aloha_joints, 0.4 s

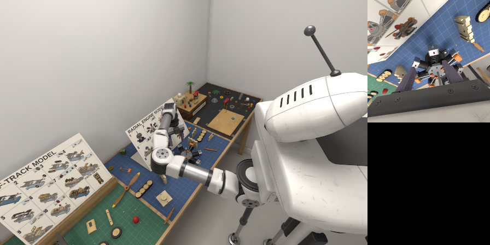R joints 5 99 92 87 72 101 -37, 583 -381 143, -14 21 -97, -82 -57 0, 66. Torso joints 622. Base. Camera 429 389 965, 10 -75 -65, -99 -11 -3
[0.089, 1.733, 1.598, 1.514, 1.255, 1.758, -0.643, 0.60, 0.622, 0.000, 0.000, 0.000]

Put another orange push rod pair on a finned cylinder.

[-0.177, 1.787, 1.635, 1.643, 1.241, 1.720, -0.486, 0.60, 0.622, 0.000, 0.000, 0.000]
